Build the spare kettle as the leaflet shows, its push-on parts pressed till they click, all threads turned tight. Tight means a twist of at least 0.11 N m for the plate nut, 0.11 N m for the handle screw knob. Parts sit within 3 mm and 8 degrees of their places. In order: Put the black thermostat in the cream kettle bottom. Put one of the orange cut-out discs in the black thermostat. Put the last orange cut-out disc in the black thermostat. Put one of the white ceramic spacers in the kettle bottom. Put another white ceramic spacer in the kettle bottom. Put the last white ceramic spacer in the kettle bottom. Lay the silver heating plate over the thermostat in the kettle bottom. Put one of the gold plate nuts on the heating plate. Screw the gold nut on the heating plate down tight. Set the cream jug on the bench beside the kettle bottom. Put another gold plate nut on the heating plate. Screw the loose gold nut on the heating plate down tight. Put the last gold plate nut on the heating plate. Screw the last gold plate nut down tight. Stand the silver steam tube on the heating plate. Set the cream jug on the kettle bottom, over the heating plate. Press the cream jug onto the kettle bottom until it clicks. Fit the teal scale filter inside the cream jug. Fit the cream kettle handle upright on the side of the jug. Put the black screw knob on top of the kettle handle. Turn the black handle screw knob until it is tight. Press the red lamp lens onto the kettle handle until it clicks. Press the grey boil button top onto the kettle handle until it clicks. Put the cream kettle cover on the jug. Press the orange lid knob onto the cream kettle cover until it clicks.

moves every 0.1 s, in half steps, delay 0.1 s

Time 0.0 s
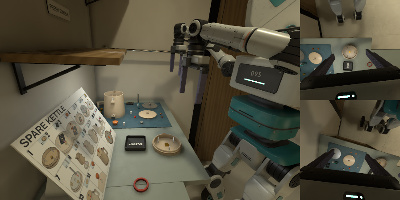C521 R546542498500600500525500403128e606489541 L546551403500600500525500403128e588500343

hold
R500494500 L500494500
R500482500e500482500 L500482500e500482500
R500466500e500464500 L500466500e500464500
R500452500e500454500 L500452500e500454500
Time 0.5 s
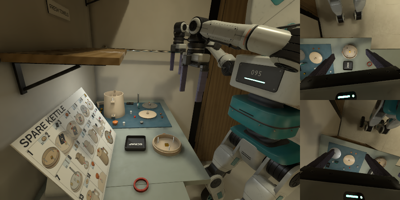C521 R546539498500600500525500403128e606487541 L546548403500600500525500403128e588499343

R500448500e499452498 L500448500e501454502
R500452500e501454497 L500450500e501454502
R500460500e500458500 L500458500e500458500
R500468500e499464503 L500470500e499462498
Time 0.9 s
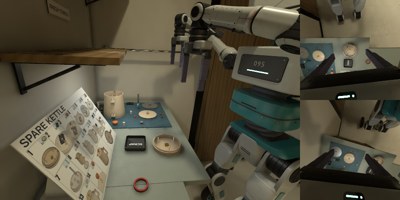C521 R546528498500600500525500403128e607477540 L546537403500600500525500403128e588489343

R500482500e499476503 L500484500e499476496
hold
hold
hold
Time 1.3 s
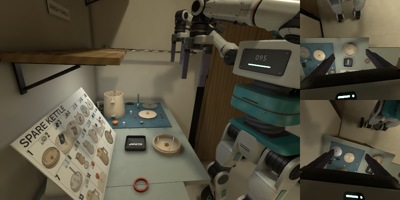C521 R546525498500600500525500403128e606472541 L546534403500600500525500403128e588483343

hold
hold
B500500502
B500500508
B500500515
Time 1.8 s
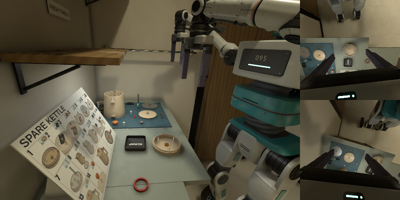C521 R546525497500600500526500403128e606472541 L546534403500600500526500403128e588484343

B500500522
R499500498 B500500529
B500500535
R500500498 B500500541
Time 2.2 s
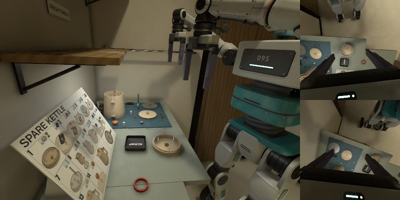C521 R541525489500600500533500406128e599472537 L548534395500600500533500406128e593483338

L502500498 B500500548
B500500554
R500500498 B500500559
B500500563
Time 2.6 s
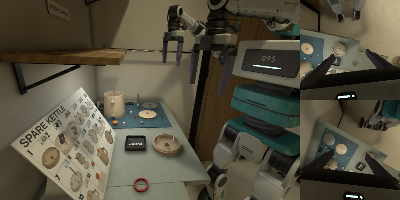C521 R532525471500600500547500412128e583471528 L554534379500600500547500412128e606484330

B500500568
B500500572
B500500575
B500500578
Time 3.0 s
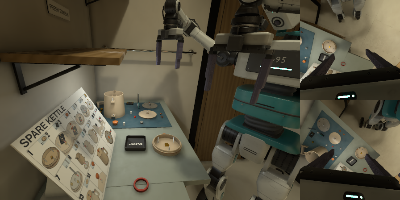C521 R524525444500600500564500423128e563471511 L565534358500600500564500424128e625484322

B500500581
L500500498 B500500582
R501500498 B500500583
B500500584
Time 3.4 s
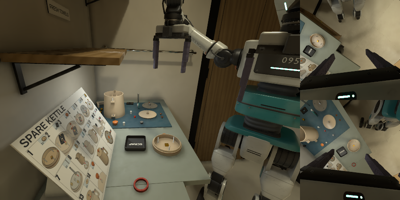C521 R523525411500600500581500442128e544471486 L583534338500600500581500442128e651484318

B500500584
B500500583
B500500581
B500500579
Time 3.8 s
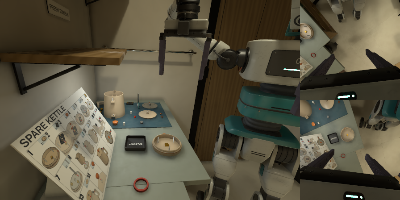C521 R530525378500600500593500464128e531471455 L607534323500600500593500464128e677484320

B500500577
B500500575
B500500571
B500500566
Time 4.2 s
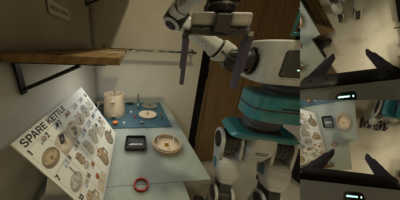C521 R544525350500600500599500487128e527471425 L632534314500600500599500487128e701484328

R498498501 L498500501 B500500562
B500500557
B500500552
B500500546
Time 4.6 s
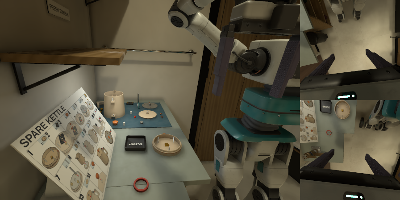C521 R559525331500600500600500505128e529471401 L652534312500600500600500505128e718484339

B500500539
R498502501 B500500533
L498500501 B500500527
B500500520
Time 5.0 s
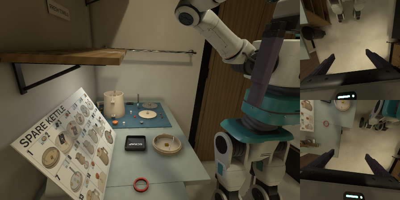C521 R570525320500600500599500517128e532471385 L664534312500600500599500517128e727484347

B500500512
R499500503 B500500505
B494500501
R498500501 L498500501 B483500500
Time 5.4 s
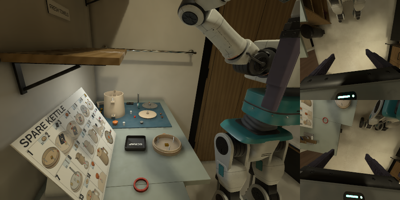C521 R573525318500600500598500520128e534472380 L668534313500600500598500520128e730484350

B469500500
B457500501
L500496504 B447500501
B441500500
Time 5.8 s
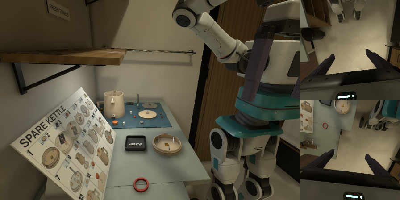C521 R570525332500600500598500520128e531472392 L665534327500600500598500520128e728484362

B439500500
B440500501
B445500501
B453500500
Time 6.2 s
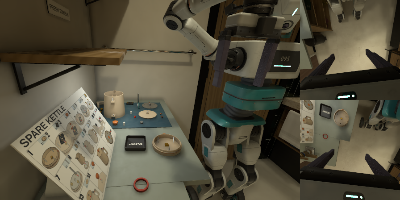C521 R565525359500600500598500520128e526472418 L659534353500600500598500520128e723483388

B464500500
B476500500
hold
B499500494
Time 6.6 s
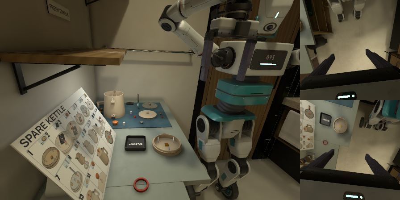C521 R562525373500600500598500520128e523472434 L657534368500600500598500520128e720483405

B502500483
B500500469
R497498503 L495498504 B500500457
R497498503 B499500446
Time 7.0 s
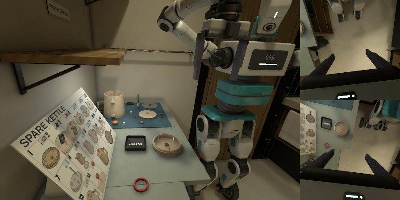C521 R556525378500600500599500514128e521472440 L650534366500600500599500514128e716484401

R498500501 B499500438
L499500498 B499500431
L498500501 B500500427
B500500425
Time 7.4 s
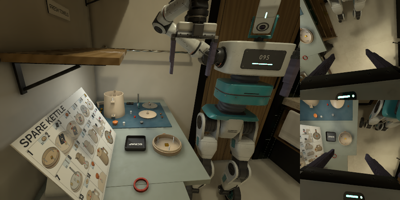C521 R538525397500600500600500494128e516472464 L628534367500600500600500494128e701483389

B500500426
L500500500 B500500430
B500500436
B500500444
